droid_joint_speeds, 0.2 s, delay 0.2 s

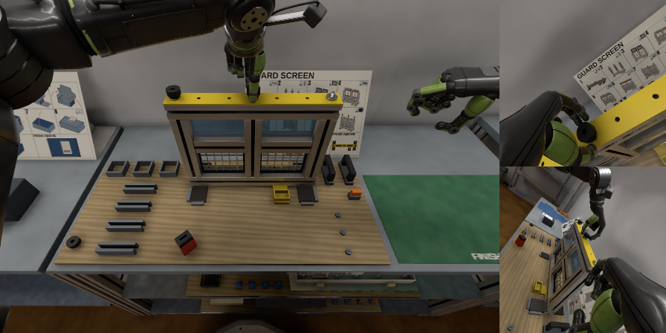R joints 78 75 -61 86 135 -77 -59, 463 -341 344, 12 32 -94, 32 88 35, 25, tips 16 19 106, 17 75 108, 6 44 74, -10 40 66, -22 39 59. L joints 111 13 -95 81 75 -80 72, 570 -8 353, 0 0 -100, -100 -3 0, 37, tips 15 -21 125, 24 -72 125, 6 -73 126, -10 -41 66, -22 -39 60. Torso joints 460. Base. Head 0 49. Camera 102 -2 626, 66 0 -75, 0 -100 0

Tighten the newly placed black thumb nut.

[0.00, 0.00, 0.00, 0.01, 0.00, 0.00, 0.01, 0.74, 0.000, 0.000, 0.000, 0.000, 0.000, 0.000, 0.000, 0.000, 0.000, 0.000, 0.000, 0.000, 0.000, 0.000, 0.000, -0.08, -0.69, -0.06, -1.07, 0.15, -0.96, 1.18, 0.68, -0.001, -0.026, 0.000, 0.000, 0.020, 0.005, 0.000, 0.025, 0.000, 0.000, 0.000, 0.000, 0.000, 0.000, 0.000, 0.000, 0.000, 0.000, 0.00, 0.00, 0.00]
